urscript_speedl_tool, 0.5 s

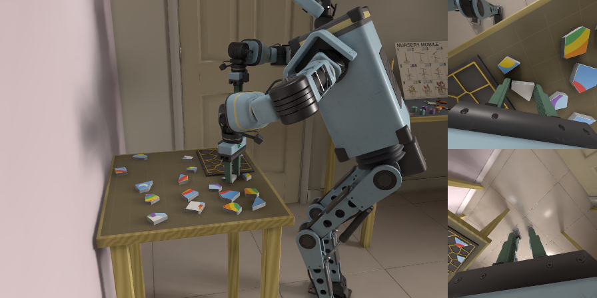R 61 391 1664, 0 100 -1, 39 1 92, 27. L 25 524 1142, 0 100 0, -45 0 -89, 50. Base. Camera 542, 0 35 94, 100 1 0

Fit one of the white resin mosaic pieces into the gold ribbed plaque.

speedl(in_tool([0.000, 0.000, 0.000, 0.00, 0.00, 0.00]), a=5) # right
rq_move(191) # right
speedl(in_tool([-0.001, -0.002, -0.018, 0.00, 0.00, 0.00]), a=5) # left
rq_move(164) # left
set_base([0.000, 0.000, 0.000])
